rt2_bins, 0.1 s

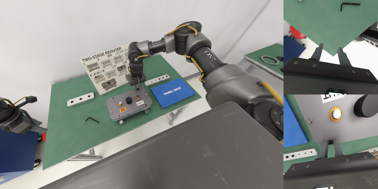R 537 -168 108, 1 0 -100, -3 100 0, 20. L 430 380 192, 0 -1 -100, -85 -53 0, 48. Base. Camera 117 -27 664, 53 -22 -82, -38 -92 0

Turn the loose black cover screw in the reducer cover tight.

0 128 128 128 128 128 132 195 128 128 128 128 128 128 145 128 128 128
